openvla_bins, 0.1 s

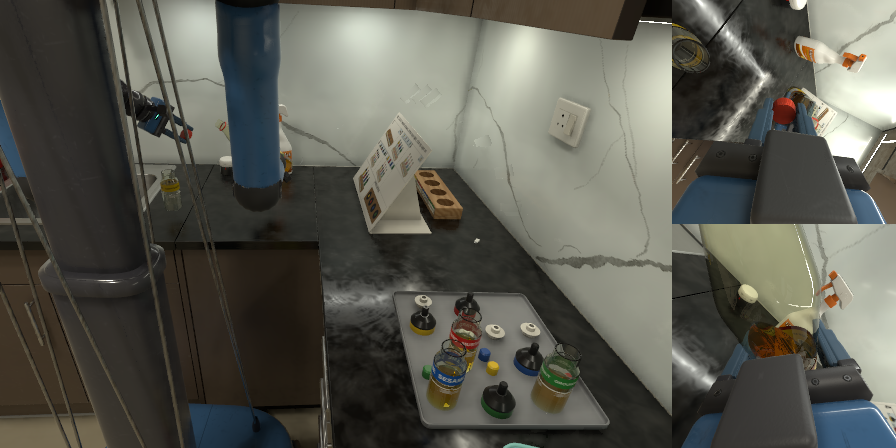R -251 -240 1337, -34 -33 88, 57 -82 -8, 78. L -448 -267 1215, 52 29 80, 44 -90 5, 31. Base. Camera 616, 5 -88 -48

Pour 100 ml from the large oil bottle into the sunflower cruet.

121 133 123 131 138 126 202 113 137 131 150 129 152 70 128 128 128
